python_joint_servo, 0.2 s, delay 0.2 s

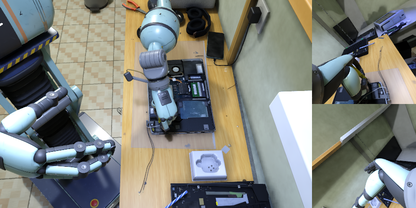R joints 63 36 -30 127 -118 72 -74, 506 -37 492, 7 94 -32, 99 -10 -8, 96, tips 15 -12 123, 21 106 124, 4 106 125, -13 107 122. L joints 36 64 -57 128 39 -59 41, 448 219 76, -1 0 -100, -92 40 1, 1, tips 18 -35 106, 19 -56 108, 7 -45 63, -10 -43 56. Torso joints 488. Camera 707 -103 814, -36 41 -84, 74 67 1
right.servo_j([1.097, 0.631, -0.518, 2.209, -2.062, 1.251, -1.292])
right.gripper.move(0.096)
right.move_thumb(0.015, -0.012, 0.123)
right.move_index(0.021, 0.106, 0.124)
right.move_middle(0.004, 0.106, 0.125)
right.move_ring(-0.013, 0.107, 0.122)
left.servo_j([0.621, 1.115, -1.002, 2.238, 0.674, -1.035, 0.717])
left.gripper.move(0.001)
left.move_thumb(0.018, -0.035, 0.106)
left.move_index(0.019, -0.056, 0.108)
left.move_middle(0.007, -0.045, 0.063)
left.move_ring(-0.010, -0.043, 0.056)
torso.move(0.488)

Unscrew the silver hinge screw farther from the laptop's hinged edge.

right.servo_j([1.097, 0.629, -0.519, 2.207, -2.063, 1.251, -1.293])
left.servo_j([0.540, 0.911, -0.947, 2.296, 0.321, -1.587, 1.328])
left.gripper.move(0.000)
left.move_thumb(0.019, -0.040, 0.103)
left.move_index(0.020, -0.051, 0.105)
left.move_middle(0.007, -0.044, 0.064)
left.move_ring(-0.010, -0.042, 0.056)
